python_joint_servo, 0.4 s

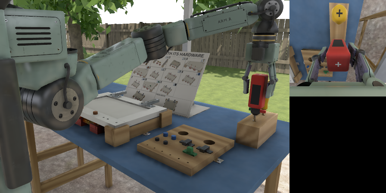R joints -12 107 83 60 -102 -104 126, 816 -213 176, 0 -1 -100, 6 -100 1, 60. Torso joints 619. Base. Camera 11 -501 360, 69 68 -26, 70 -71 0
arm.servo_j([-0.202, 1.867, 1.450, 1.039, -1.778, -1.819, 2.196])
arm.gripper.move(0.060)
torso.move(0.619)
base.move(0.000, 0.000, 0.000)

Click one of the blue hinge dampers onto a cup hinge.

arm.servo_j([-0.119, 1.965, 1.439, 0.852, -1.801, -1.923, 2.277])
torso.move(0.620)
